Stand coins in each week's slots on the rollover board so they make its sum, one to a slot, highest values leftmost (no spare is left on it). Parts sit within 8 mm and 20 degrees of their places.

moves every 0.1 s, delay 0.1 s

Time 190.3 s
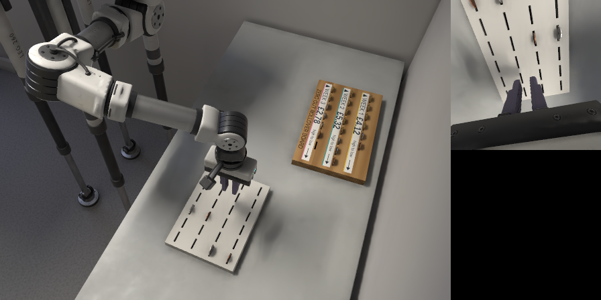C554 R500728385501600501408501540016e417642401

R471514476500501500500e480512505
R481512484
R489510491500501500500
R495506496
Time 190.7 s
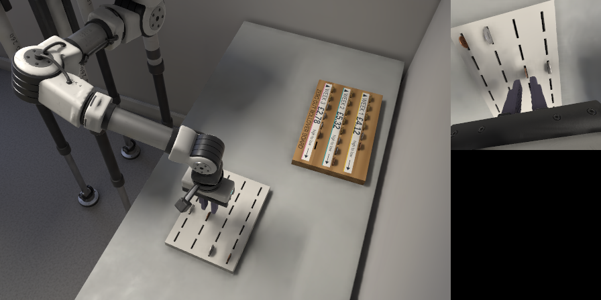C554 R490733376501600501409501541016e408647403

hold
hold
hold
R501506500
R501511499
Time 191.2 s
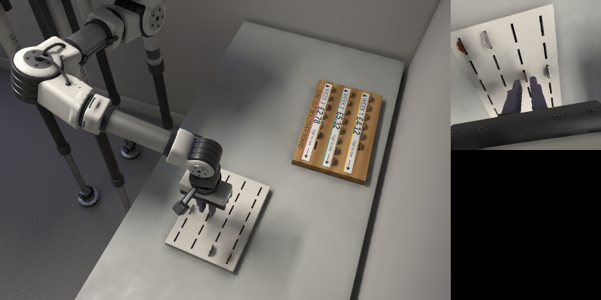C554 R489734376501600501409500541016e407647403

R501513500
R500510500
R500506500
hold
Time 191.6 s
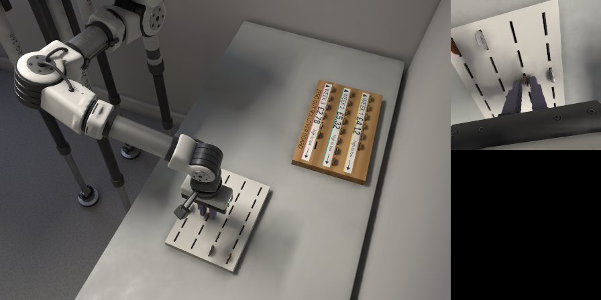C554 R489739375501600501409500541016e408650402

R500500500
hold
R500500500500500500484
R500500500
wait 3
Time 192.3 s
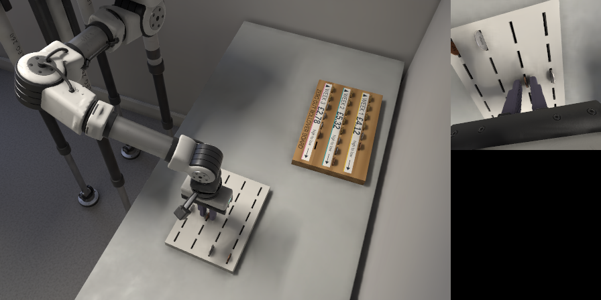C554 R489739375501600501409500541014e408650402

hold
R500499500
R500493500
R501486501
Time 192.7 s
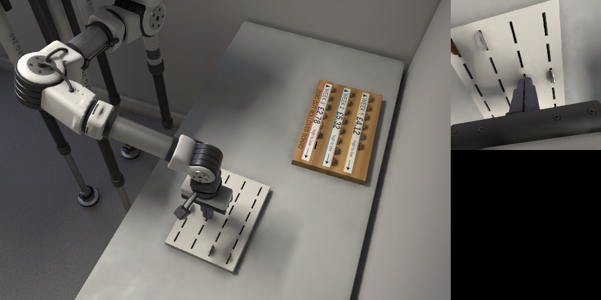C554 R489739375501600501409500541001e408650402

R507478505
R516474512
R530474522500499500500
R540478530
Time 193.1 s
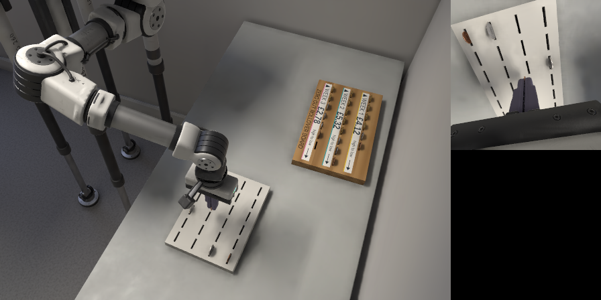C554 R493730379501600501409500541001e409645403

R549484536500499500500
R552488538500499500500
R554493540500498500500
R554496540
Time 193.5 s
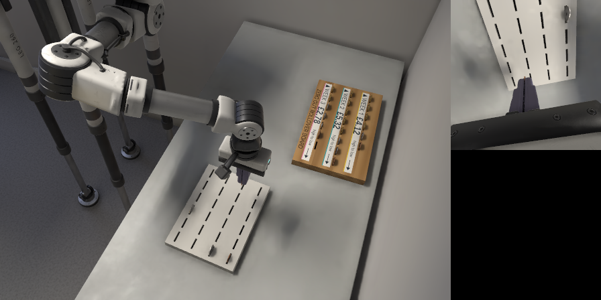C554 R513724393500600501408500539001e423641399

R554498540e553504493
R554500540500499500500
R554504540
R554506540500498499500
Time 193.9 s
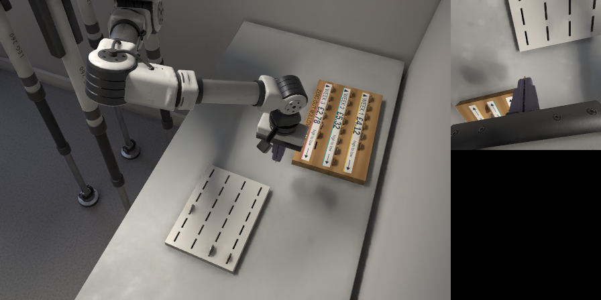C554 R535723410500600501407500538001e446641397

R550508538
R546510535
R539512529500499500500
R530513523
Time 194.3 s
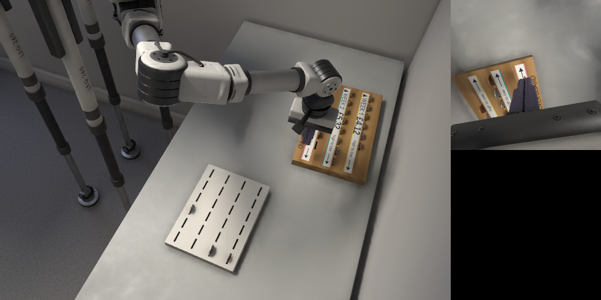C554 R555727425500600501407500536001e469644399

R520512515
R512510509500499499500
R505506503
hold
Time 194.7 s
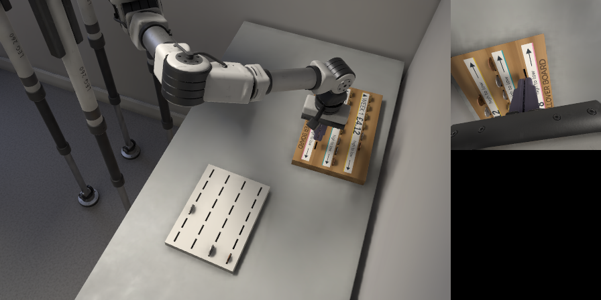C554 R563731431500600501406500535001e480648402

hold
hold
R500506500
R500512500
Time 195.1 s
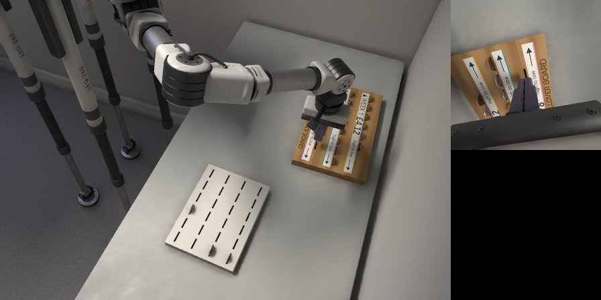C554 R563731430501600501406500535001e480649402

R500514500
R500512500
R500510500
R500509500
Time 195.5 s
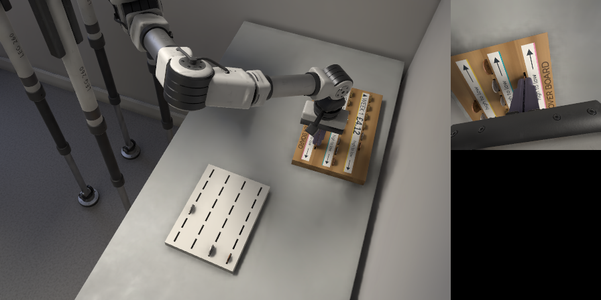C554 R563737430501600501406500535001e481651402

hold
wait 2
R500500500500500500521
hold
hold
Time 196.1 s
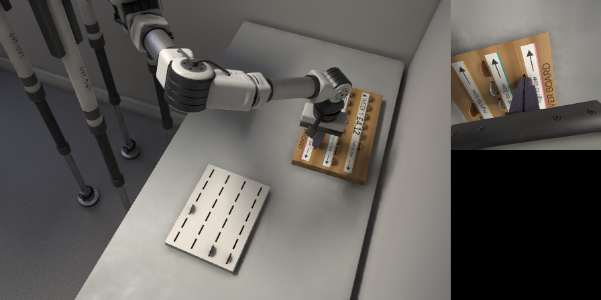C554 R563739430501600501406500535001e481652402

hold
hold
hold
R500496500
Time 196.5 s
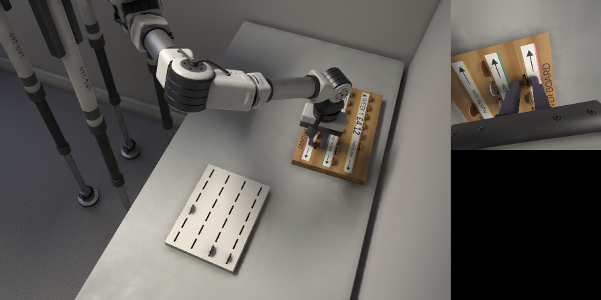C554 R563739430501600501406500535022e481652402

R500490500
R496481501
R490473505
R480468509
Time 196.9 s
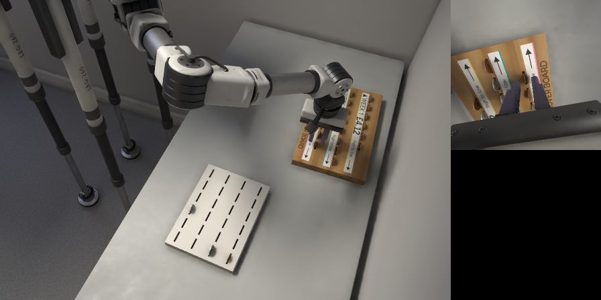C554 R562733431501600501406500535022e480650402

R472467514
R466468516
R463471518e469489494
R461473518e467500491
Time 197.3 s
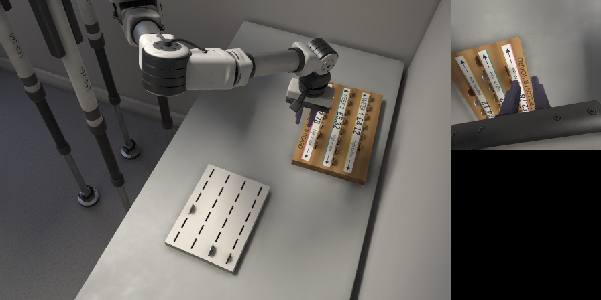C554 R550720437501600500406501535022e471640401

R460475519
R459476519e468490497
R458479521500500500500e469500495
R460483519e471505495
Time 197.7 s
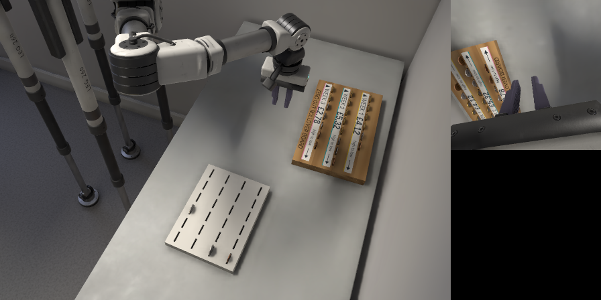C554 R536711444501600501406501535022e458637399

R464487517e474501497
R471493514
R480499510
R489502506
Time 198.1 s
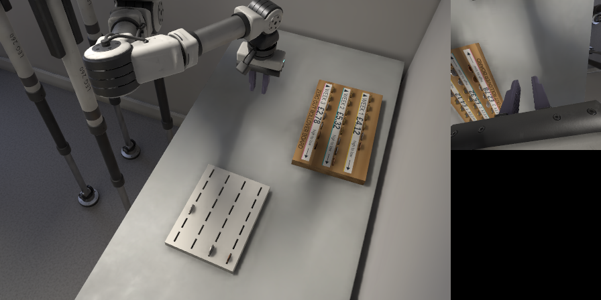C554 R520705451501600500406501535022e447637398

hold
hold
hold
hold
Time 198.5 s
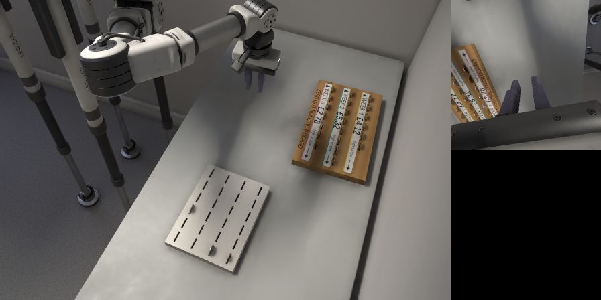C554 R518706452501600501406500535022e445637398

hold
hold
hold
hold
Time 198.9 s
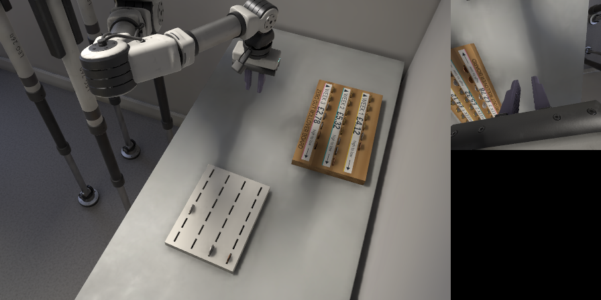C554 R518706452500600501406500535022e445637398

hold
hold
hold
hold
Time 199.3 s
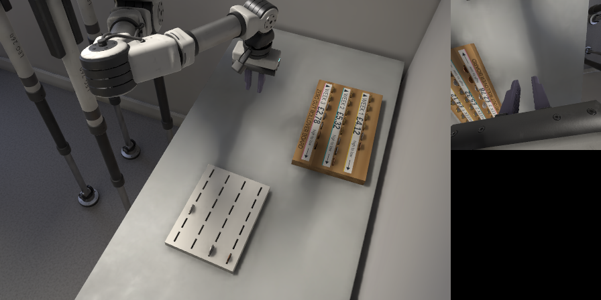C554 R518706452500600501406500535022e446637398

done
